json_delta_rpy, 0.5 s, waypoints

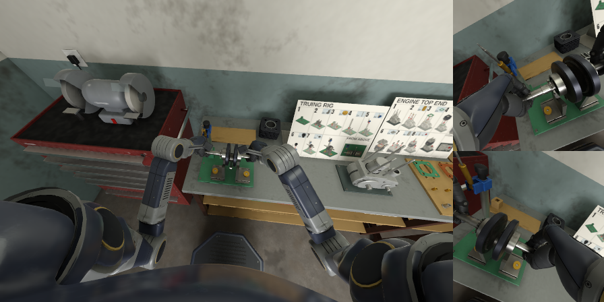R 448 -49 185, 0 26 -96, 100 0 0, 0, tips 17 43 123, 22 52 125, 6 43 122, -12 47 122, -27 49 109. L 448 131 185, 0 -26 -97, -100 0 0, 0, tips 15 -48 121, 21 -55 125, 5 -50 123, -12 -49 122, -28 -51 109. Base. Camera 107 8 730, 56 6 -82, 11 -99 0

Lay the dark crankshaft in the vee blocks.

{"right": {"position": {"x": -2.2, "y": 3.6, "z": -18.3}, "rotation": {"roll": 0.0, "pitch": -0.1, "yaw": 0.1}, "thumb": {"thumb_x": 2.6, "thumb_y": 27.7, "thumb_z": -14.3}, "index": {"index_x": -3.1, "index_y": -25.0, "index_z": -13.4}, "middle": {"middle_x": -1.7, "middle_y": -5.0, "middle_z": -3.0}, "ring": {"ring_x": 0.0, "ring_y": 0.9, "ring_z": 0.0}, "little": {"little_x": 0.1, "little_y": 0.0, "little_z": 0.0}}, "left": {"position": {"x": -2.8, "y": 3.3, "z": -19.5}, "rotation": {"roll": 0.0, "pitch": -0.1, "yaw": -0.1}, "thumb": {"thumb_x": 5.3, "thumb_y": -28.2, "thumb_z": -17.2}, "index": {"index_x": -0.7, "index_y": 20.2, "index_z": -9.3}, "middle": {"middle_x": 0.4, "middle_y": 5.8, "middle_z": -3.3}, "ring": {"ring_x": 0.0, "ring_y": 0.1, "ring_z": 0.0}, "little": {"little_x": 0.1, "little_y": 0.0, "little_z": 0.0}}, "base": {"forward": -0.2, "left": 0.0, "turn_left": 0.0}}
